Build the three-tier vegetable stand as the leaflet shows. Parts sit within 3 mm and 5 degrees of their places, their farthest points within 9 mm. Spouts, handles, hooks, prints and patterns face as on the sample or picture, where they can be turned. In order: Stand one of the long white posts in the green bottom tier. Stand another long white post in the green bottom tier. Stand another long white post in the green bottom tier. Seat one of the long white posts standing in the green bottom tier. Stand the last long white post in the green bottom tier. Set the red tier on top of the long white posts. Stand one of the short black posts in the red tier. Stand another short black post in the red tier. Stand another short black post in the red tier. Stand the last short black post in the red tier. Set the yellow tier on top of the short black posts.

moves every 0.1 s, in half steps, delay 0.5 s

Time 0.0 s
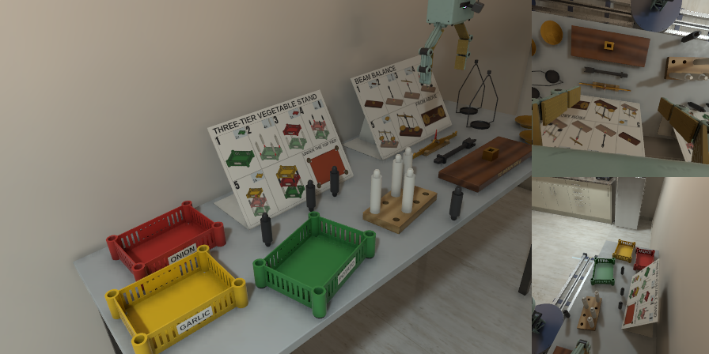C529 R629598568500600500421500439176e656439480

hold
B500503500
B500510500
B500520500
B501531501
B501540501
B500549501
B500555501
B501561501
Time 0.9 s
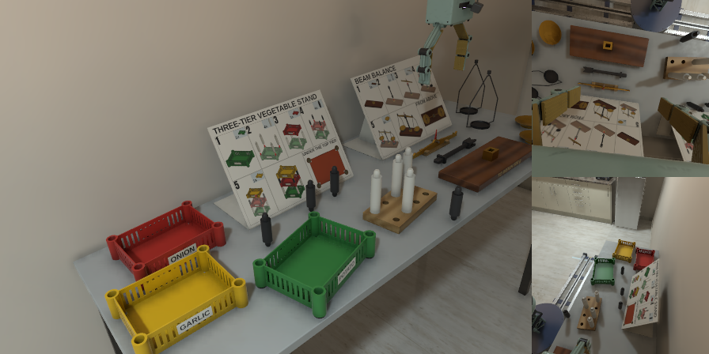C529 R627598567500600500421500439176e655439479

B502565501
B502567501
B501567501
B501566501
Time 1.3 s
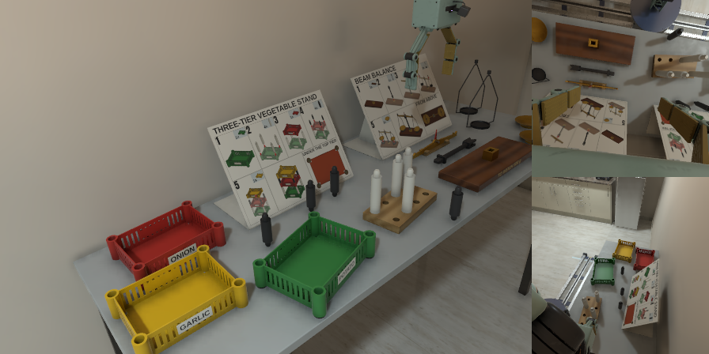C529 R613598556500600500421500439176e642439470

B501563501
B501559501
B501553501
B501545501
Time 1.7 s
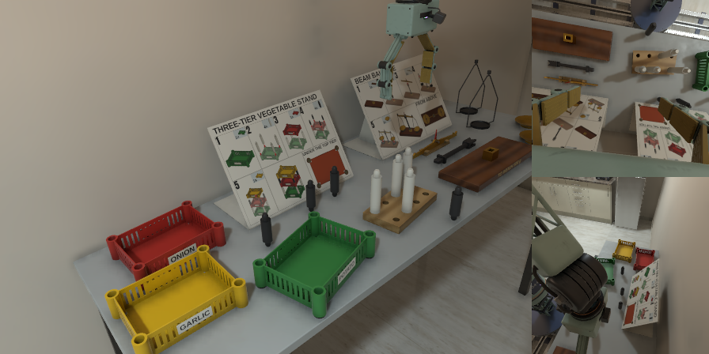C529 R590598540500600500421500439176e620439454

B501536500
B501527500
B500518500
hold
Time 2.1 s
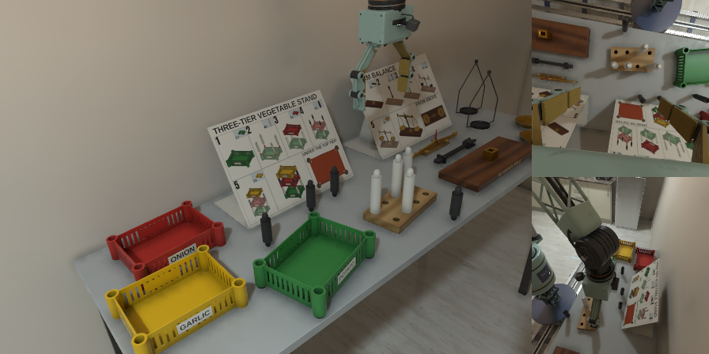C529 R569598524500600500421500439176e599439438

hold
hold
hold
hold
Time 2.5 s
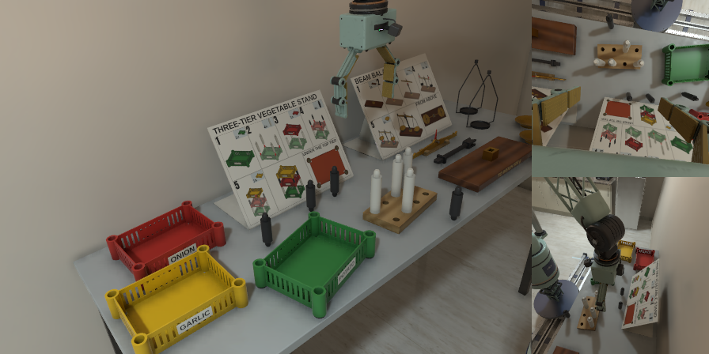C529 R557598516500600500421501438176e586439429

hold
R503480500500508500460
R510458500500516500460
R531440500500524500460
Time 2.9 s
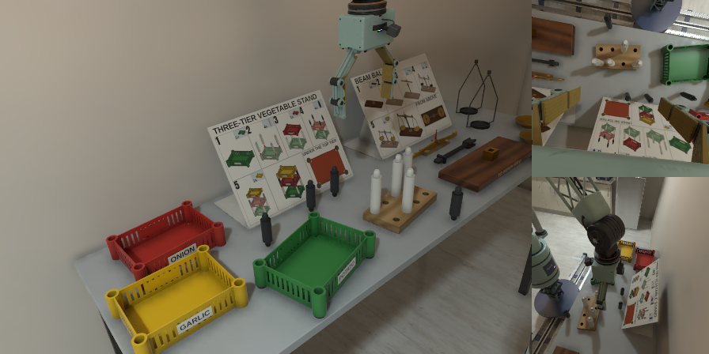C529 R557598515500600500421500438176e584439428

R554444503500530500460
R576464505500536500460
R586488505500536500460
R586522505499536498460
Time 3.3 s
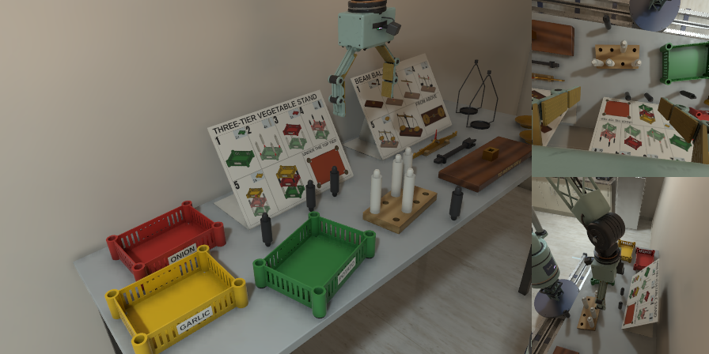C529 R557596515500600500419500441175e585439427

R579548506499536498460
R563568505499536498460
R551580503500536497460
R535588502500536497472
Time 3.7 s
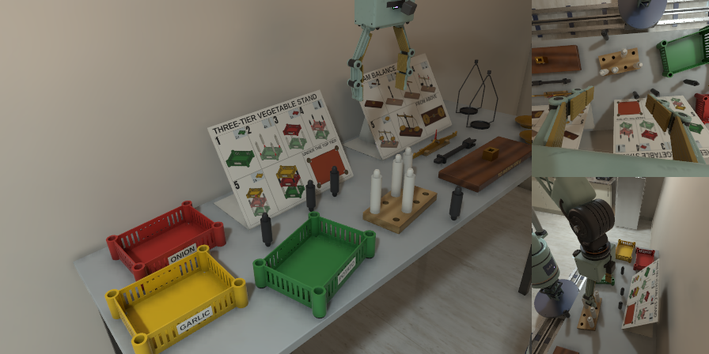C529 R569586516500600501408500461120e591434421

R524592501500536497500
R514590501500534497500
R507580499502530499500
R503562497502524499500
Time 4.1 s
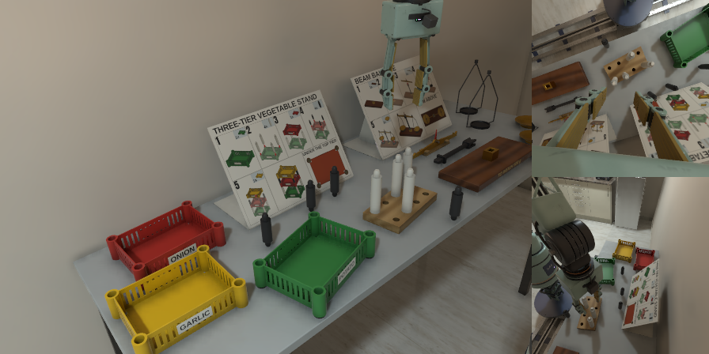C529 R584597517499600500401499487062e598436425

R502542499502516499500
R500520500502508499500
hold
hold
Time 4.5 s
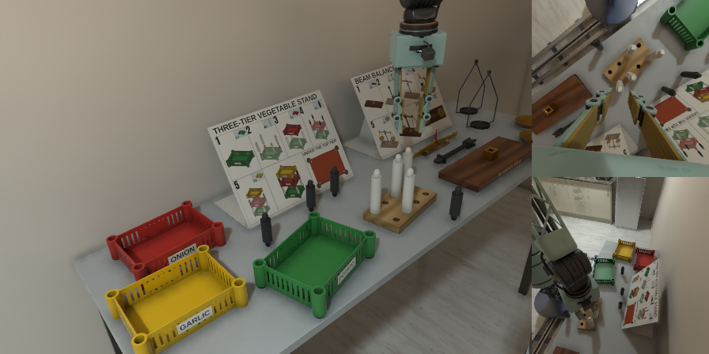C529 R589615517500600499401500512042e599443436

hold
R500514500
R499526498
R499534498
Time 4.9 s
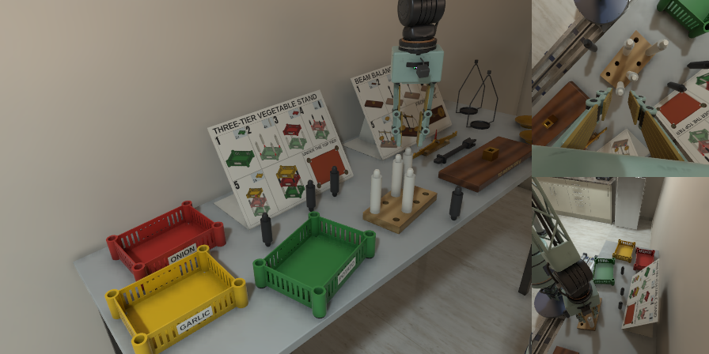C529 R589623517500600500403500522042e599447442

R500530500
R500524500
R500516500
R500506500
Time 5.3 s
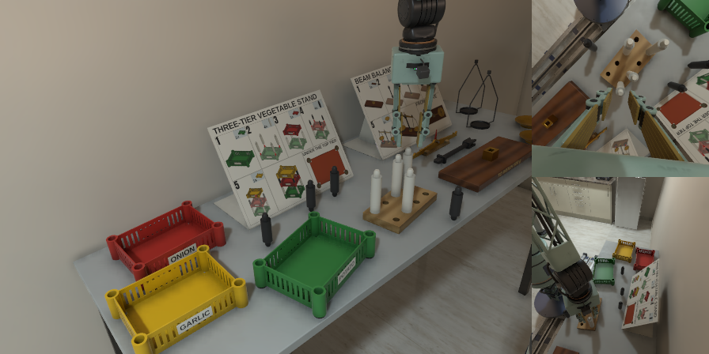C529 R589624517500600500403500522042e599448442

hold
hold
hold
R500500500500500500460
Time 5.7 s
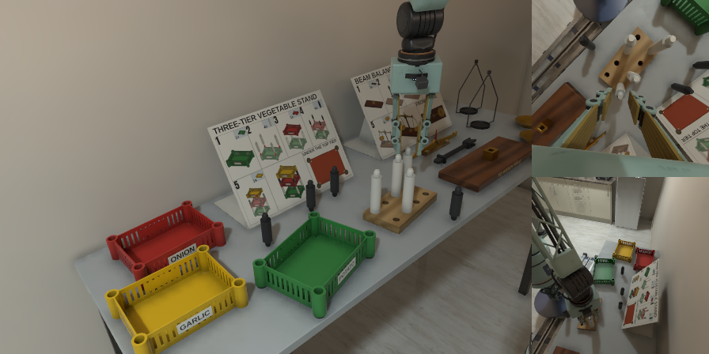C529 R589630517500600500402500522042e598451446

R500500500500500500460
R500500500500500500460
hold
R500496500
R500474500
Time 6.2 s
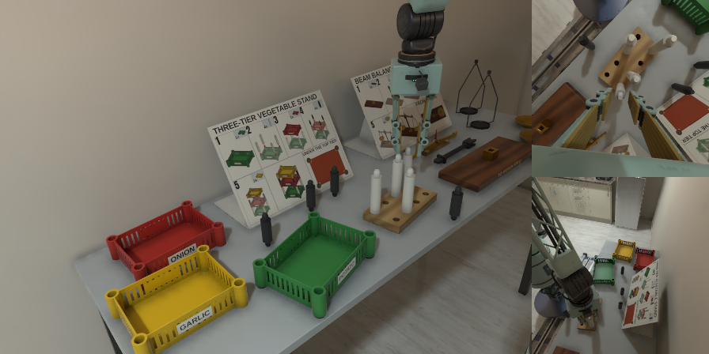C529 R589631517500600500402500522042e598451447

R500446500
R499416498
R496400498
R492390493
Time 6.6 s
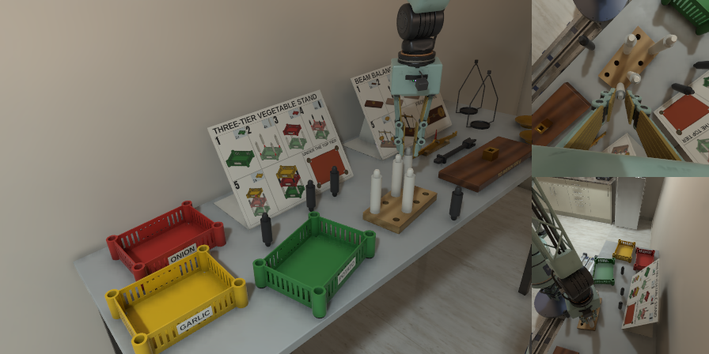C529 R589631517500600500402500522025e598451447

R488390492
R477392488
R465402479
R446432469
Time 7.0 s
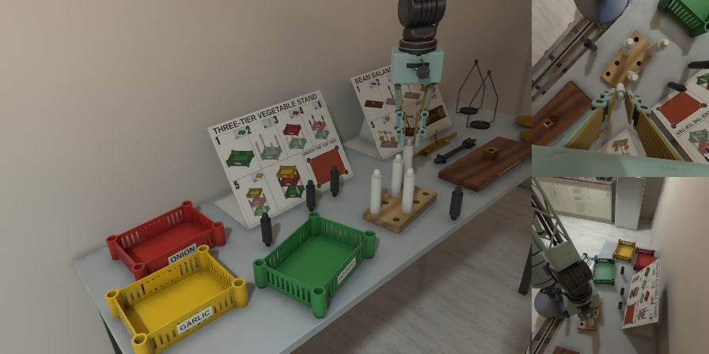C529 R589621517500600501402500522025e599446440

R430468459
R414500451
R406516445
R405526443
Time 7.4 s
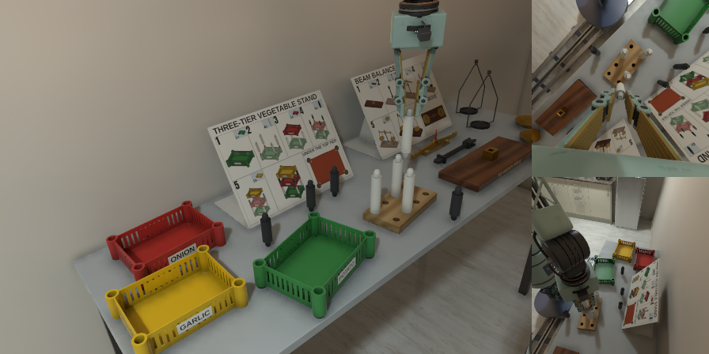C529 R586598515500600501402500522025e599436426

R405530443
R408530443
R406532445
R406534445
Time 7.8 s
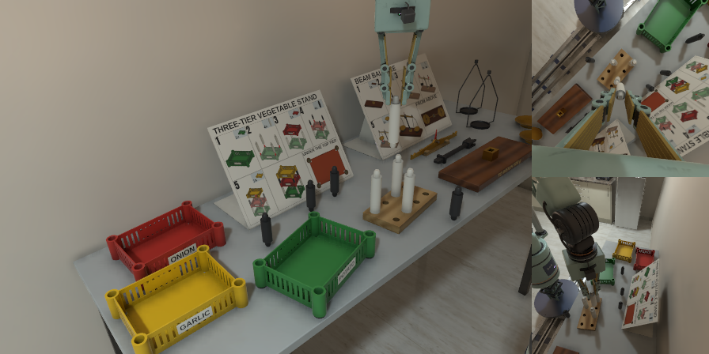C529 R573589507501600501403501522025e594431416

R406536445
R408536443
R409540445
R413544450
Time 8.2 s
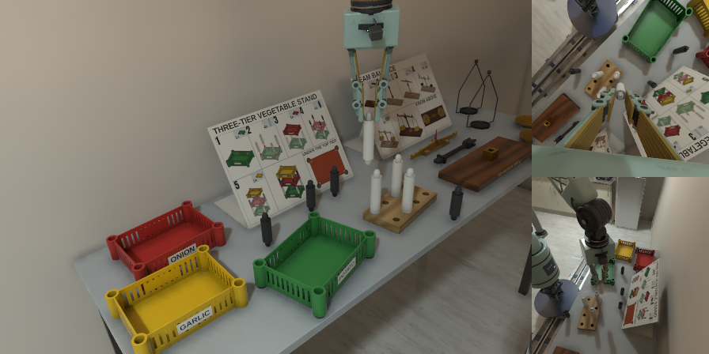C529 R553595495502600501403502522025e584431413

R422546455
R445542467
R468536480
R488522492
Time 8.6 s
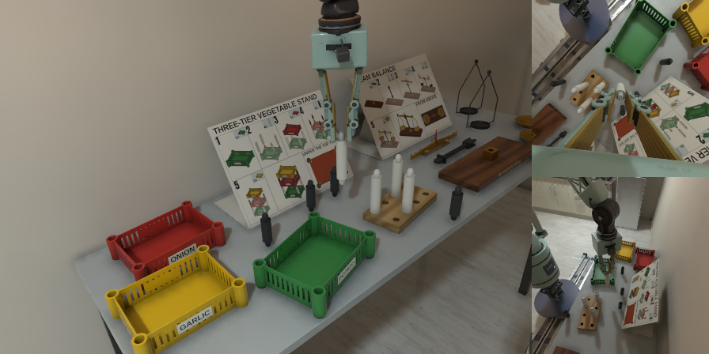C529 R534602484502600501403502522025e573433411

hold
hold
hold
R499502506
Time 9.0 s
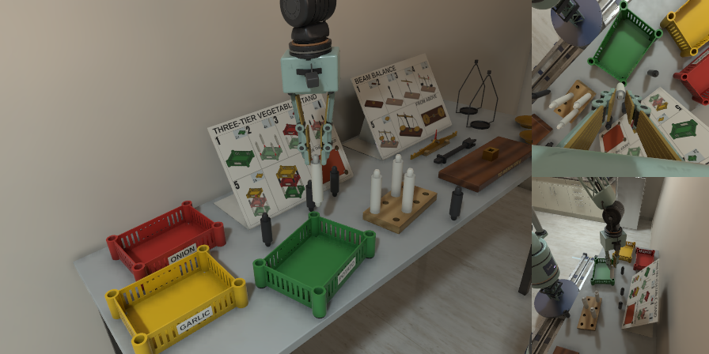C529 R518611475502600501402502522025e562437411

R500504510
R502508509
R503510503
R500514500
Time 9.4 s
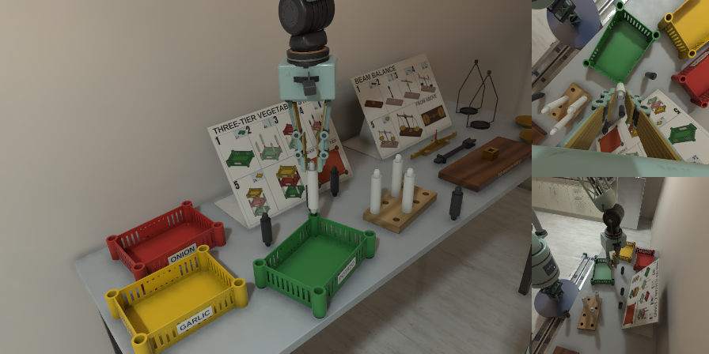C529 R517613474500600500402500522025e561438413

R500516500
R500518500
R500516500
R500516500
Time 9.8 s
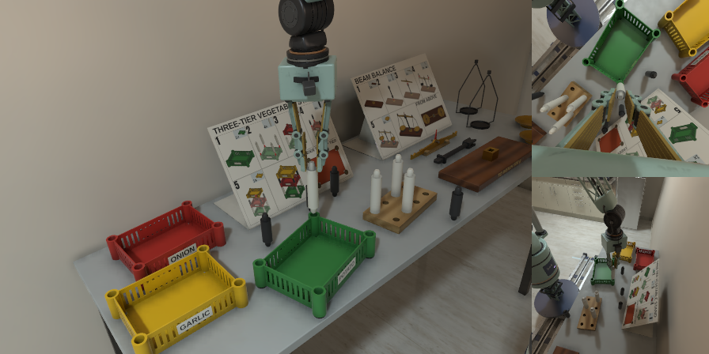C529 R517614475500600500402500522025e560439414

R500518500
R500522500
R500520500
hold
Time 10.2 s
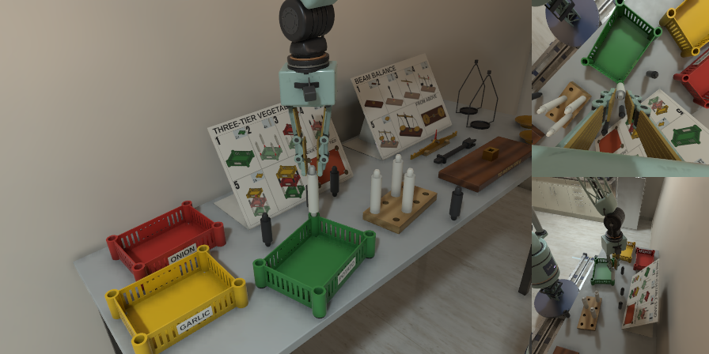C529 R517618475500600500402500522025e559440416

hold
hold
R500516500
R500522500
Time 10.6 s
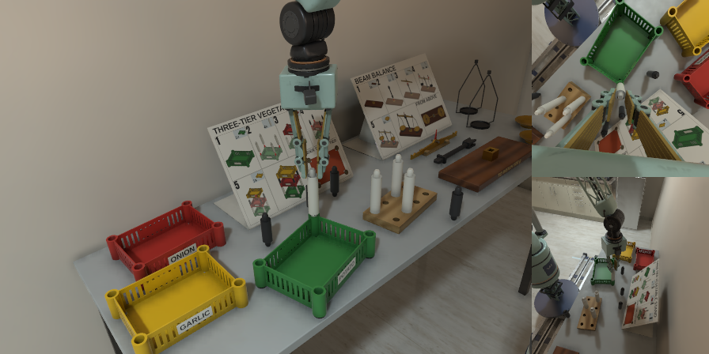C529 R517619475500600500402500522025e558441417

R500526500
R500524500
R500520500
R500514500
R500506500
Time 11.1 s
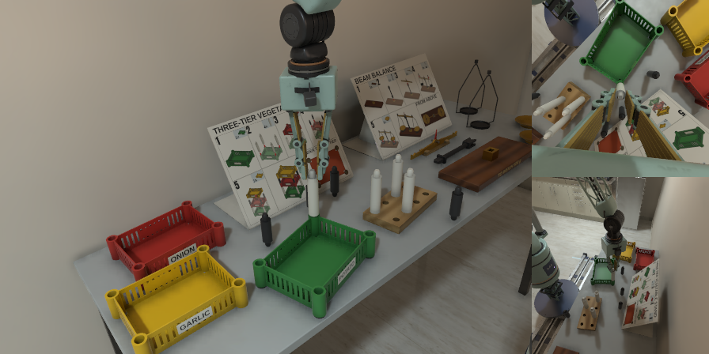C529 R517620475500600500402500522025e558441417

R500498500
R500496500
hold
hold
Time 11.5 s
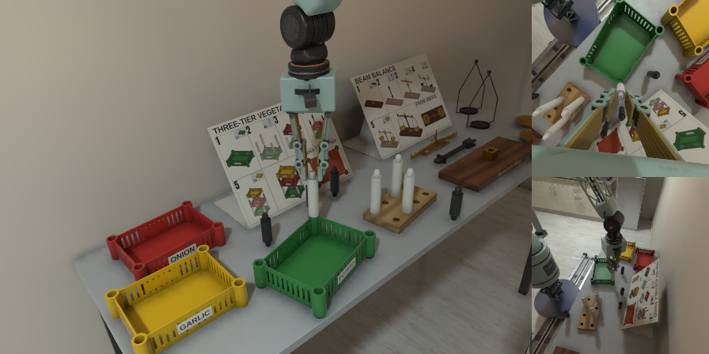C529 R517621475500600500402500522025e558441418

hold
R500498500500500500517
hold
hold
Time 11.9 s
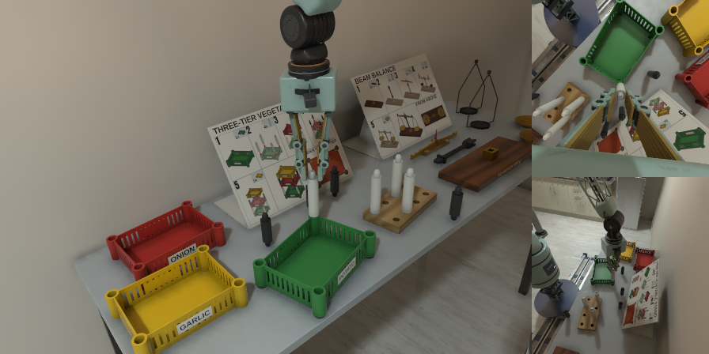C529 R517620475500600500403500522025e558441417

hold
hold
hold
R501486502
R503462500
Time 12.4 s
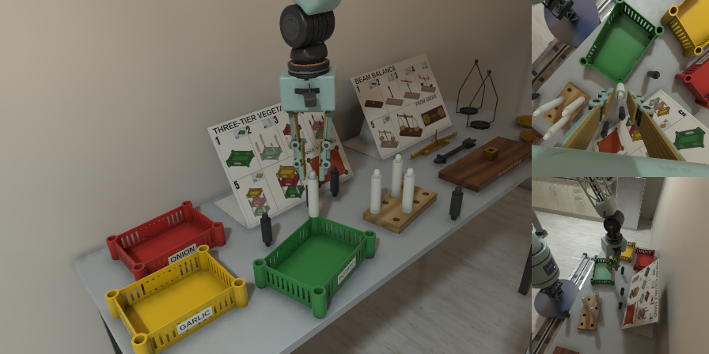C529 R517620475500600500403500522041e558441417

R521442506
R550440514
R581460524
R601488529
R607514534
R610530534
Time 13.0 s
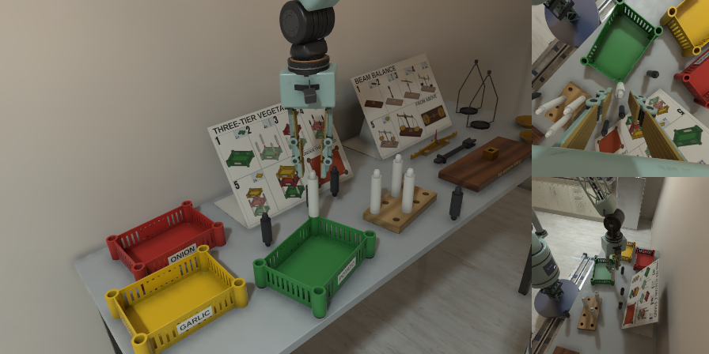C529 R517617475500600500403500522042e560439415

R608538531
R599546530
R579548524
R550546514
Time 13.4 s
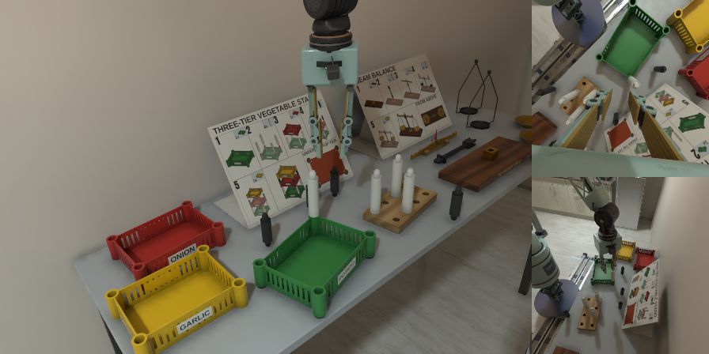C529 R532608480499600500402499522042e571434412

R525534505
hold
hold
R499500498
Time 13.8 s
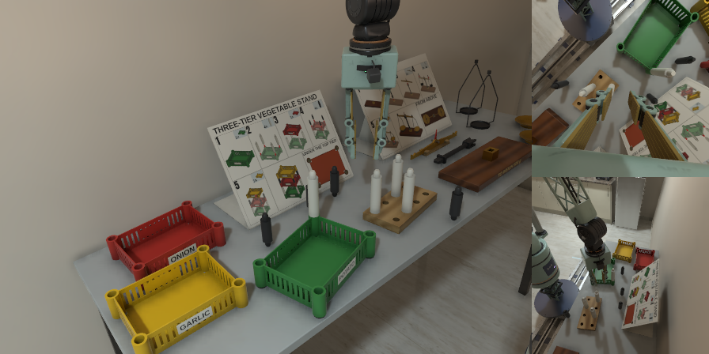C529 R554615486498600499403498522042e581436421

hold
hold
R500512500
R498524501
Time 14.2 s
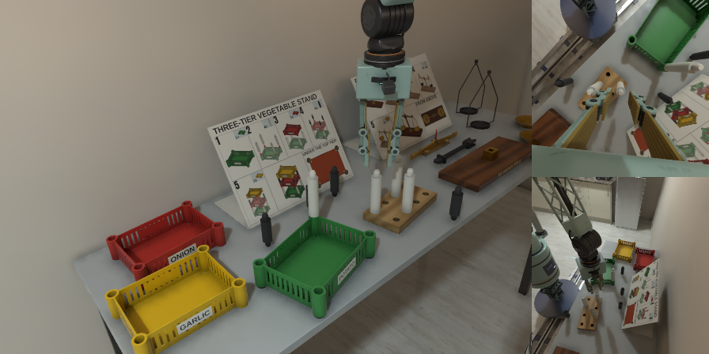C529 R561622488499600500403499522042e583439426

R498534501
R499532498
R499524498
R500514500
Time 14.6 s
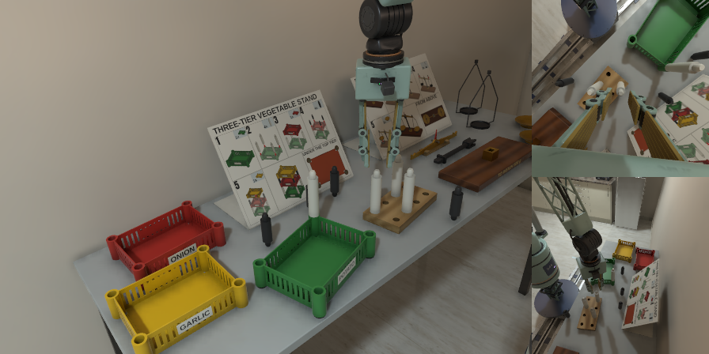C529 R560622488500600500403500522042e582439426

R500506500
hold
R500500500
hold
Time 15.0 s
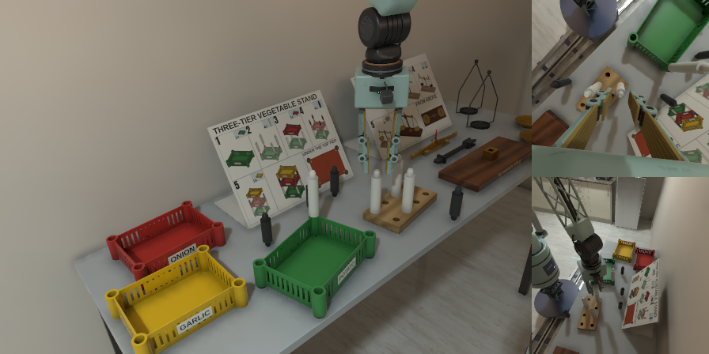C529 R560628488500600500403500522042e580442431

hold
hold
R500500500500500500460
R500500500500500500460
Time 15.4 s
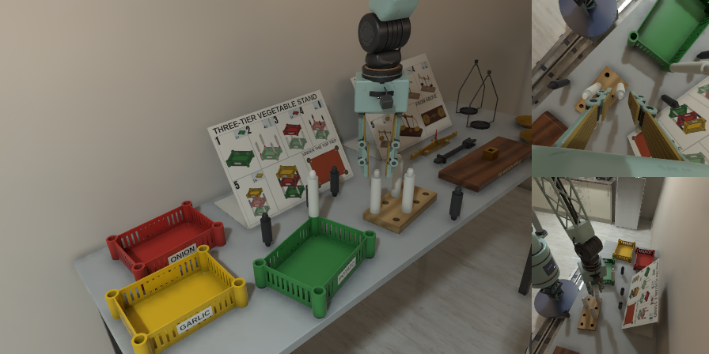C529 R560630488500600500403500522042e580443432

R500500500500500500460
hold
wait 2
R500486500
R500462500
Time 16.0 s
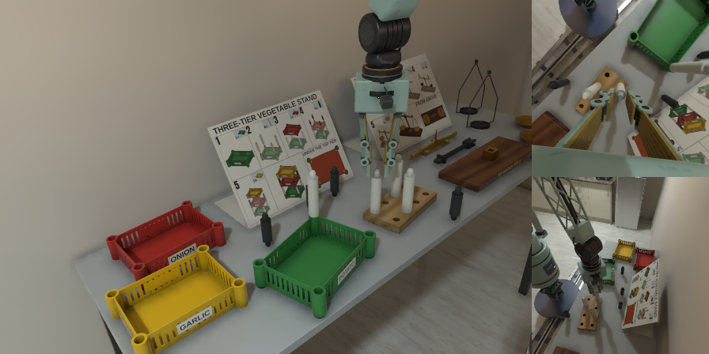C529 R560630488500600500403500522022e580443432

R490440485
R477432462
R462442433
R451456414
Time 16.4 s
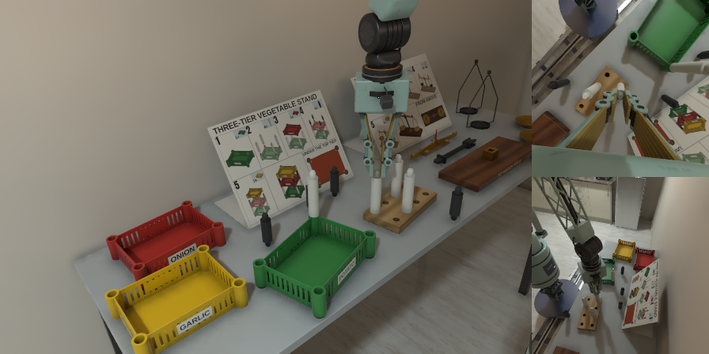C529 R560630488500600500403500522015e580443432

R445470403
R442478400
R441484398
R441488398
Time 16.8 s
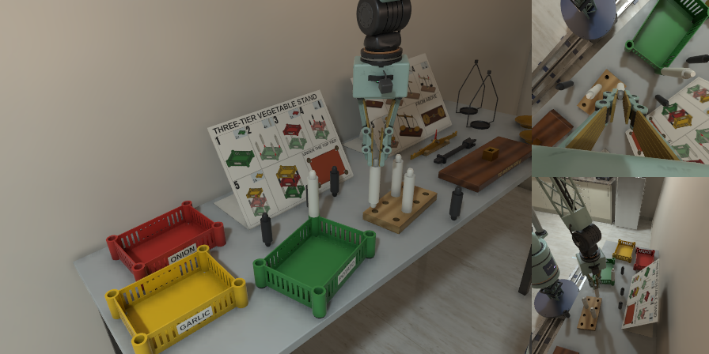C529 R557618483500600501403500522015e581437422

R443488397
R443490397
R441492398
R441494396
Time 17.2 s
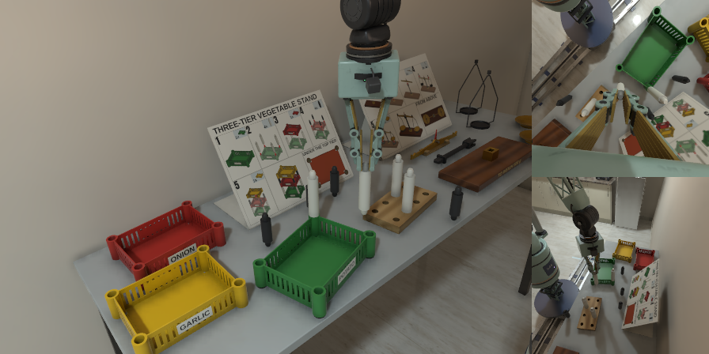C529 R546611463501600502403501522015e578429406

R441494396
R441496396
R442504400
R443510404
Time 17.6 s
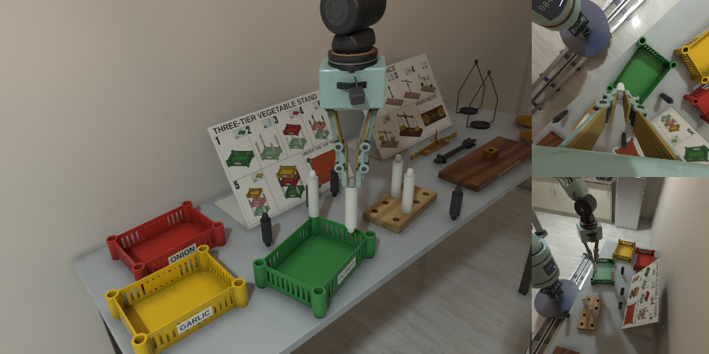C529 R534609442501600503403501522015e573425392

R454518421
R470526447
R486524473
R494514489
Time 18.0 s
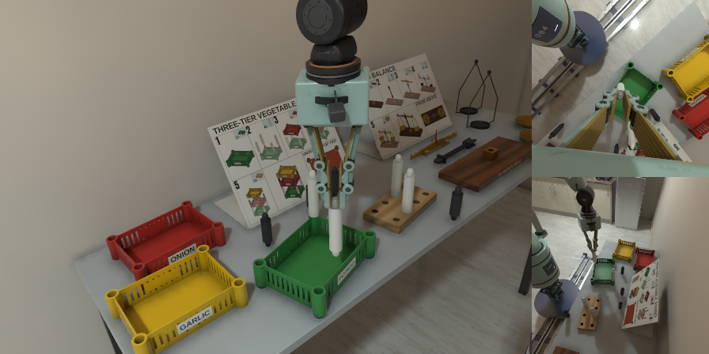C529 R521608421501600503403501522015e569423380

hold
hold
hold
R498508501
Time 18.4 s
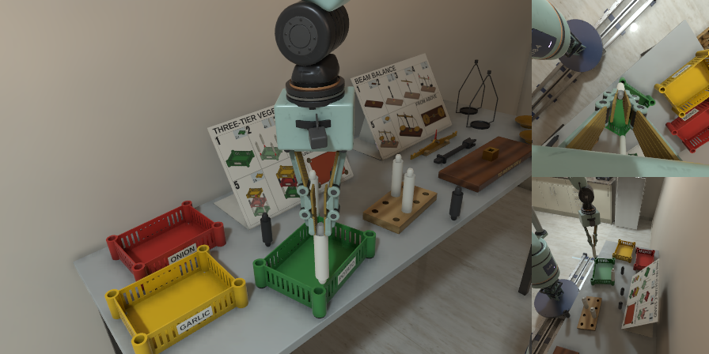C529 R513612407501600502402501522015e562424374

R495518504
R495522504
R498522501
R500518500
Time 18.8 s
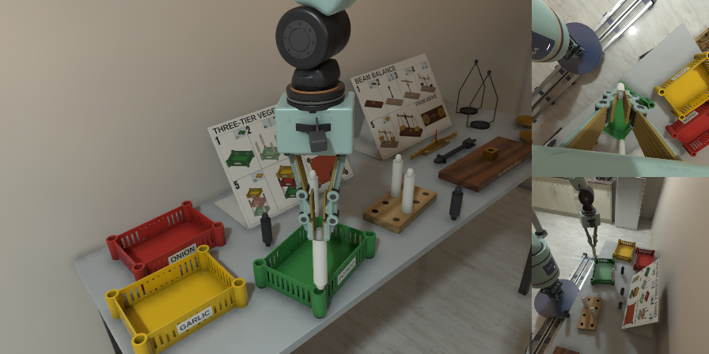C529 R513613406500600500403500522015e561424375

R502518499
R502520499
R500526500
R500528500
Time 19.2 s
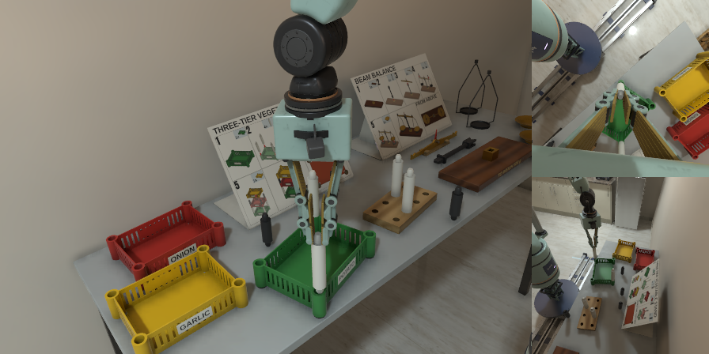C529 R512616407500600500403500522015e558426377

R500528500
R501528502
R501532502
R502524499
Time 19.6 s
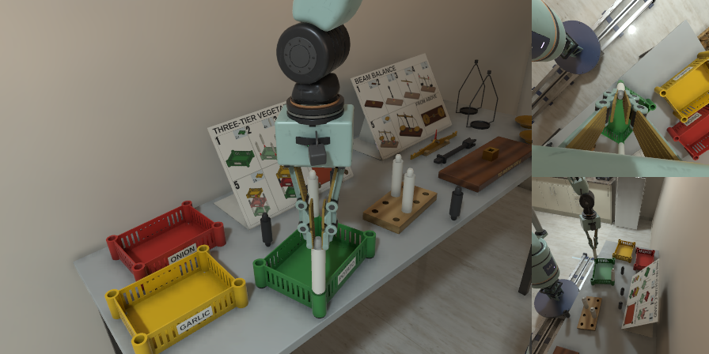C529 R512618407500600500403499522015e556427379

R503516497
R498500501500500500500
hold
hold
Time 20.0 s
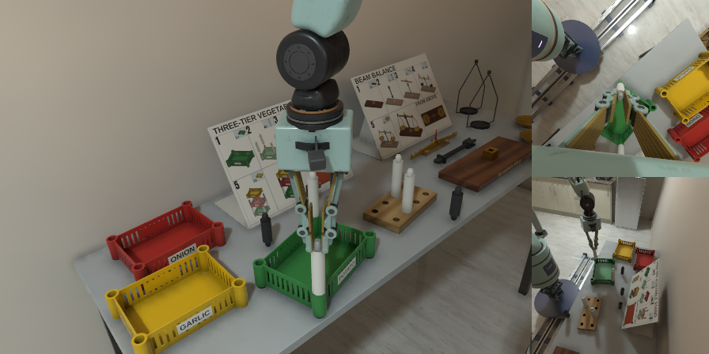C529 R512620407499600500402499522015e553428380

hold
hold
R497498503
R494496502500502500500
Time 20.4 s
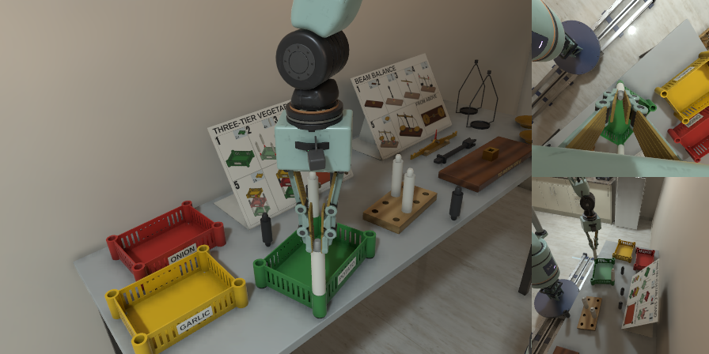C529 R512620407499600500403499522015e554428380

R494496502
hold
hold
hold
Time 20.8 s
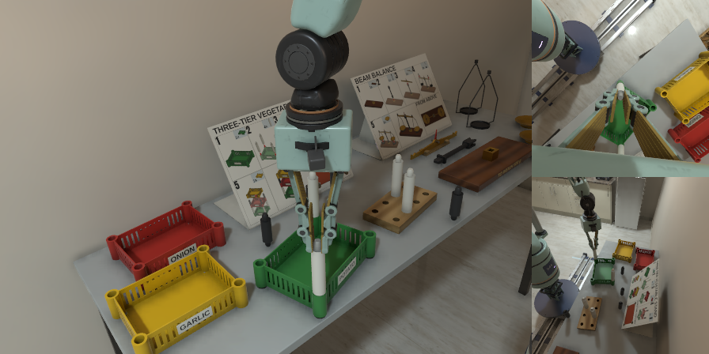C529 R512620407500600500403500522015e553428380

R501498502502500499527
hold
R500498500
hold
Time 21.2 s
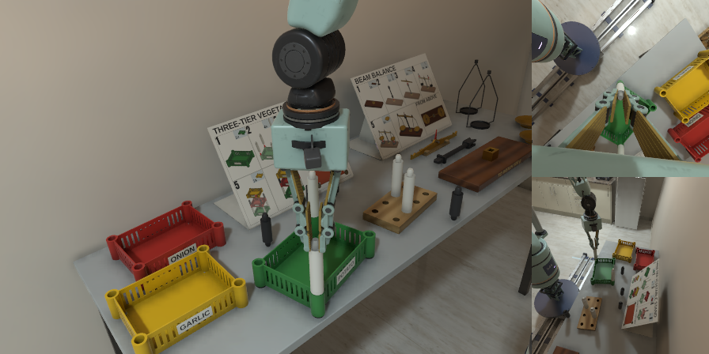C529 R511620407500600500403500523015e553428380

hold
hold
R500486500
R501462502
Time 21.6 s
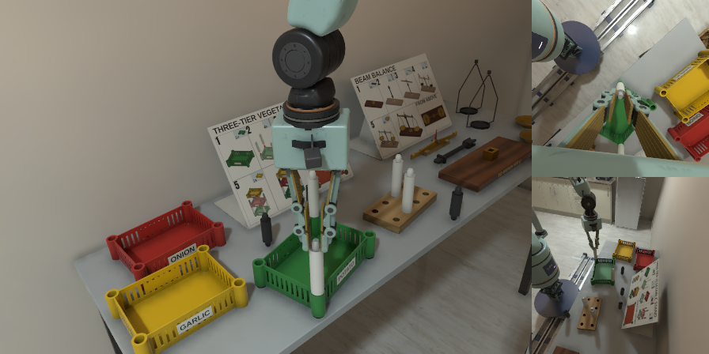C529 R511620408500600500403500523028e553428380

R512436511
R527424530
R547438555
R565466574
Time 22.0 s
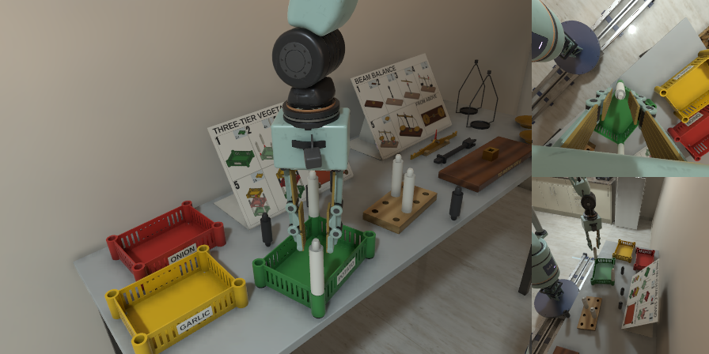C529 R511619407500600500403500523042e553428380

R575496586
R577510589
R579516588
R579518588
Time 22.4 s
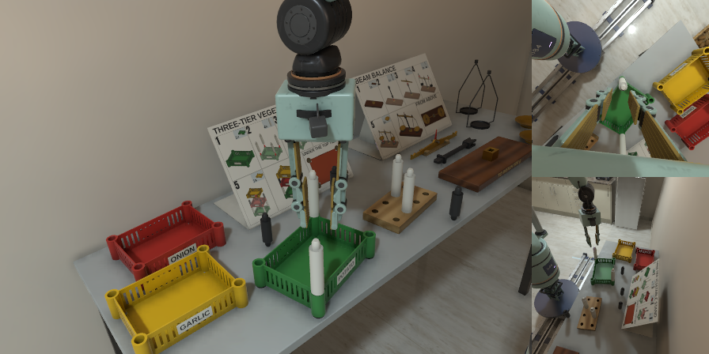C529 R515606411499600501403499523042e565423375

R580518590
R579518591
R580518590
R580518590
